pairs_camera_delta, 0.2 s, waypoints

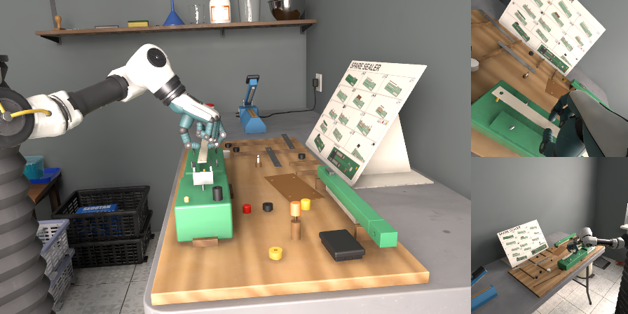R -70 -14 879, 5 96 27, 100 -6 5, 6, tips 18 32 107, 18 60 108, 6 45 62, -10 43 56, -22 42 51. Base. Camera 315, -5 -96 -27

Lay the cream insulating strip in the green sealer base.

position x=+0 y=+3 z=+1 rotation rx=+0.0 ry=-1.0 rz=-0.2 grip=-6 thumb thumb_x=+0 thumb_y=+4 thumb_z=-2 index index_x=+1 index_y=-6 index_z=-3 middle middle_x=+0 middle_y=-1 middle_z=+1 ring ring_x=+0 ring_y=+0 ring_z=+0 little little_x=+1 little_y=-1 little_z=+1
